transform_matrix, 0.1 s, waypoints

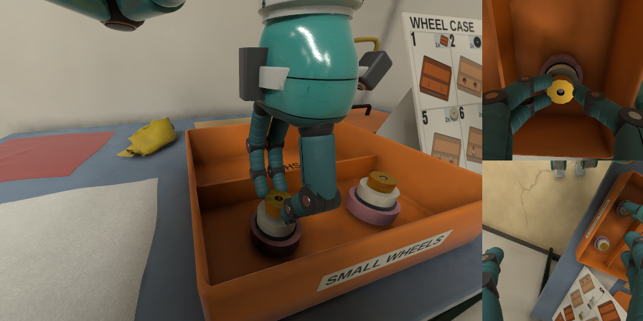R 293 -83 343, 0 0 -100, 0 100 0, 126, tips 0 -75 146, 12 74 147, -12 74 147. L 302 136 75, 1 0 -100, -47 -88 -1, 21, tips 0 19 144, 12 -19 146, -12 -19 146. Base. Head 45 30. Camera 172 64 201, 61 61 -50, 71 -71 0
right matrix: -1.000 0.001 0.000 0.293 0.001 1.000 -0.001 -0.083 0.000 -0.001 -1.000 0.343; gripper: 0.126; thumb: 0.000 -0.075 0.146; index: 0.012 0.074 0.147; middle: -0.012 0.074 0.147
left matrix: 0.881 -0.473 0.014 0.302 -0.473 -0.881 0.004 0.136 0.010 -0.010 -1.000 0.075; gripper: 0.021; thumb: 0.000 0.019 0.144; index: 0.012 -0.019 0.146; middle: -0.012 -0.019 0.146
base: 0.000 0.000 0.000
head: 0.786 0.523

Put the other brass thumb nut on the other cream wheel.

right matrix: -1.000 0.001 0.000 0.293 0.001 1.000 0.001 -0.083 0.000 0.001 -1.000 0.343
left matrix: 0.511 -0.860 0.011 0.303 -0.860 -0.511 0.001 0.136 0.005 -0.010 -1.000 0.075; gripper: 0.007; thumb: 0.000 0.011 0.142; index: 0.012 -0.011 0.144; middle: -0.012 -0.013 0.144
head: 0.787 0.518
